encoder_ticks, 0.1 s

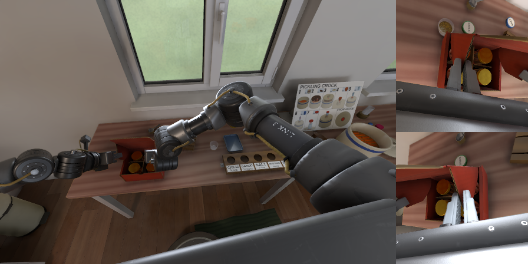R joints 81 -7 -114 94 -50 -54 1, 528 106 170, 65 29 -70, 9 -95 -31, 7. L joints 60 59 -86 113 -31 -31 -67, 545 275 171, 57 -32 -76, -20 -95 25, 6. Torso joints 851. Base. Camera 124 -15 762, 63 -12 -76, -19 -98 0
2966,1972,746,3112,1480,1435,2065,7,2727,2716,1074,3335,1699,1697,1288,6,851,0,0,2048

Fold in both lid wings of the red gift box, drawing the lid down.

2970,1961,617,3143,1681,1354,1992,6,2668,2739,1046,3340,1854,1696,1172,5,850,0,0,2048
